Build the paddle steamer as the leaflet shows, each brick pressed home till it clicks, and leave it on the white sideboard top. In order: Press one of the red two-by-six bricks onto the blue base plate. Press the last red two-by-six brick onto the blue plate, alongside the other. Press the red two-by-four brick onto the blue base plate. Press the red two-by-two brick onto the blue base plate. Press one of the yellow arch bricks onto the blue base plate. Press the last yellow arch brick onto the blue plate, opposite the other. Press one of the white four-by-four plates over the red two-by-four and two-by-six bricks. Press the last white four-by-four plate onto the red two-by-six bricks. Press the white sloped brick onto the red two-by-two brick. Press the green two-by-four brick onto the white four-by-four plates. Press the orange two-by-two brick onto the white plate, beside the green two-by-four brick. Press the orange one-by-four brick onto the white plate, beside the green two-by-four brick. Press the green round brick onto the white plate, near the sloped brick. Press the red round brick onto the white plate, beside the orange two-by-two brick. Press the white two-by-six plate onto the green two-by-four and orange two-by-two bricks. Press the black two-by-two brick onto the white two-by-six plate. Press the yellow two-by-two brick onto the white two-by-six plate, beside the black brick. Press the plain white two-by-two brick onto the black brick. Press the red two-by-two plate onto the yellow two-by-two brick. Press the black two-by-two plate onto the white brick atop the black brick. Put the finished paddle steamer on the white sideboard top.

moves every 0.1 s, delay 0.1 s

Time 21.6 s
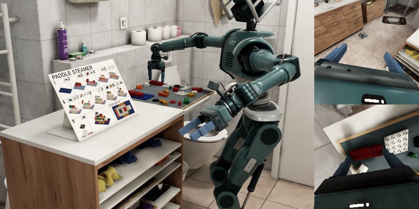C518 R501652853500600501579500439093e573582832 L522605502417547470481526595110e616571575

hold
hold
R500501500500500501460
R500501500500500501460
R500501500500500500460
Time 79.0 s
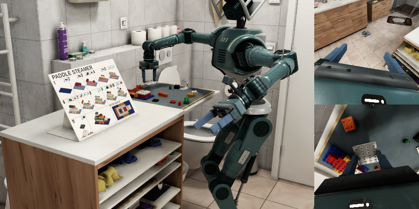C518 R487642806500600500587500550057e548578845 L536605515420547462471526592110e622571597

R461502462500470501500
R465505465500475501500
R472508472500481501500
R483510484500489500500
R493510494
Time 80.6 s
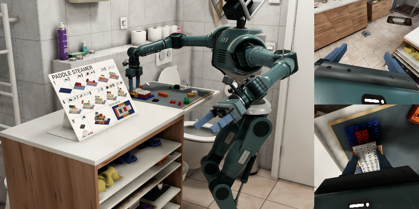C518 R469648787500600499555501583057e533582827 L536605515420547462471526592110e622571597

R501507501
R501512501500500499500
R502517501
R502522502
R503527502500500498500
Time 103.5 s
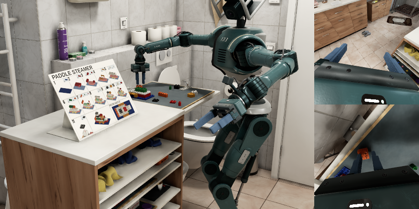C518 R476650829500600499591500542029e549582846 L536605515420547462471526592110e622571597

hold
R500500500
R499501500
R496502497501501500500
R493503493
R495503494
R498503498
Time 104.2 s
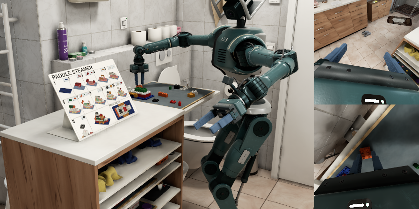C518 R474651827500600500591500541029e547582844 L536605515420547462471526592110e622571597

R500504500
R500506500
hold
hold
R501502500500500500471
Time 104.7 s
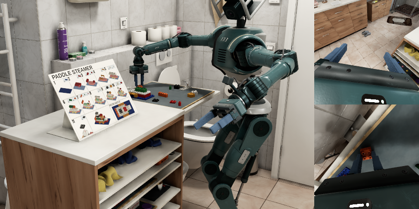C518 R474653827500600500591500541029e546583843 L536605515420547462471526592110e622571597

hold
hold
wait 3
R500492500
R500481498500498500500
R498465489500493500500e498483500
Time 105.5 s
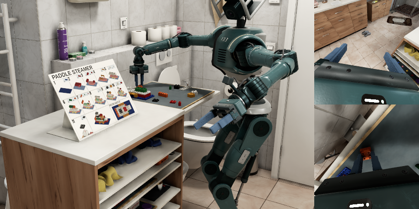C518 R474651827500600500591500541025e547582844 L536605515420547462471526592110e622571597

R496458477500486500500
R493464460500480500500
R491478447499476500500
R490492439499475500500
R490500440500477500500
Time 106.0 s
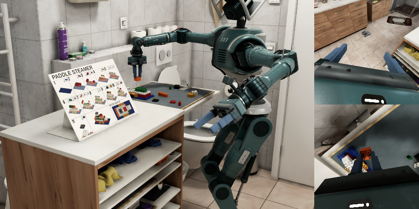C518 R471635808499600499574501567025e540576837 L536605515420547462471526592110e622571597

R492510449500481500500
R494516461499486500500
R497518479499493500500
R499514493
R500509500
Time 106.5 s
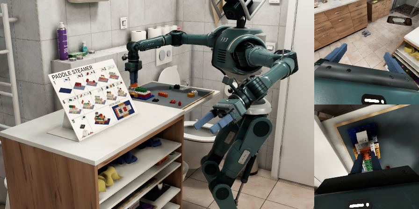C518 R468641788500600499555501584025e533579827 L536605515420547462471526592110e622571597

hold
hold
hold
R501501499500499500500
R502502498
R502503499
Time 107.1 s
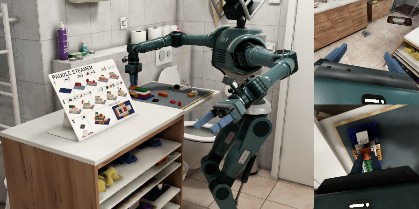C518 R469643788500600499554501584025e533580827 L536605515420547462471526592110e622571597

R501502500
R500503500
R500504500
R500507500
R501511501
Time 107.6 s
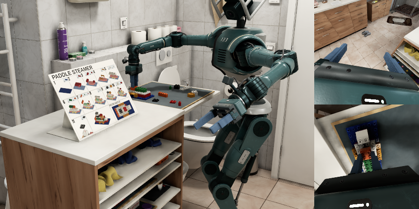C518 R469644788500600499554501584025e533580827 L536605515420547462471526592110e622571597

R501516501500500499500
R502518501
R502518501
R502518501500500498500
hold
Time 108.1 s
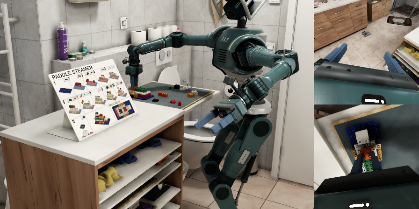C518 R469645788499600499554501584025e533581827 L537605515420547462471526592110e622571597

hold
R501509501500500499500
R500502500500500500500
R500500500
R500500500500500500510
R500500500500500500504
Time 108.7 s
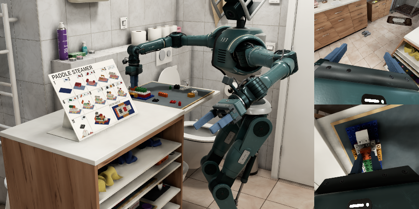C518 R469645788499600499554501584025e533581828 L536605515420547462471526592110e622571597

hold
hold
hold
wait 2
R501492500500502500500
R504485499500506500532
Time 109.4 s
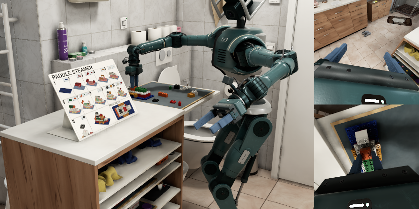C518 R469644788499600499555501584029e533580828 L536605515420547462471526592110e622571597

R517482498500517501500
R530485496500530500500e513489521
R537490495500538500500
R538494495500542500500
R538499495500544499500
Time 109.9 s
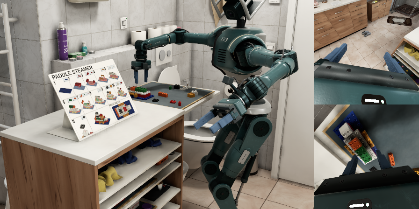C518 R483637786498600500589502545061e540576837 L536605515420547462471526592110e622571597

R536500495500544499500
R536502495500544499500
R535504495500544500500
R535509495500543500500e511502511
R534515495500542499500e509501509
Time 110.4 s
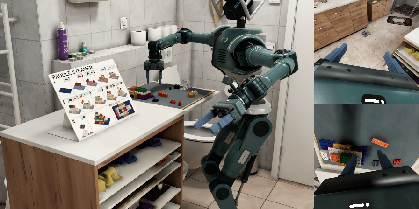C518 R502639783499600500595501468061e547577844 L536605515420547462471526592110e622571597

R527522497499537499500
R517525498499529500500
R509522499500517500500
R503515499500508500500
R500508500
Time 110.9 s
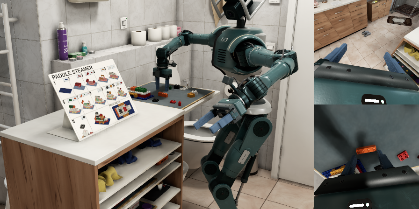C518 R511649782499600500572501431061e549580846 L536605515420547462471526592110e622571597

hold
R500501500
hold
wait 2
R502502503
R504504505
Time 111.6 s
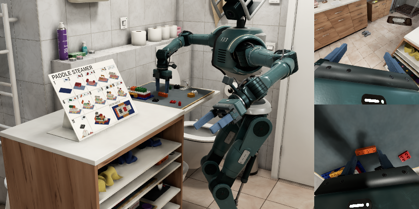C518 R511650782499600500572500431061e549580846 L536605515420547462471526592110e622571597

R503504504500500499500
R501503501
R500504500
R500506500
hold
